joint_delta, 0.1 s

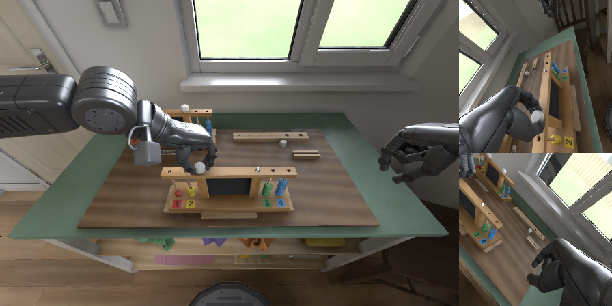R joints 140 92 -96 133 96 -83 27, 359 -329 225, 1 1 -100, 96 27 1, 5, tips 15 32 125, 16 61 125, 6 44 74, -10 40 66, -21 39 60. L joints 130 47 -106 124 99 -50 21, 410 73 177, 0 1 -100, -54 84 1, 19, tips 16 -30 124, 24 -63 125, 6 -64 125, -10 -41 57, -22 -42 51. Torso joints 185. Base. Head 0 37. Camera 158 -1 488, 69 0 -72, 0 -100 0

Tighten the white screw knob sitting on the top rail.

R498500498500498502500500t500500500i499500500m500500500r500500500l501500500 L342501658412640401143485t501472489i498514495m499512495r500500500l500500499 T501 B500500500
